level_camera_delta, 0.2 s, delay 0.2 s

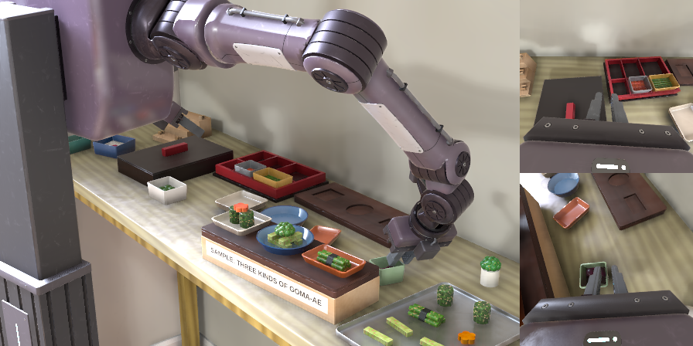R 234 693 1353, -25 79 56, 94 6 33, 19. L -168 615 1884, 65 66 36, 48 0 -88, 17. Base. Camera 733, -1 36 93, 100 3 0

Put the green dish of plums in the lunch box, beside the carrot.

R500501500500500500481 L500500500 B500500500
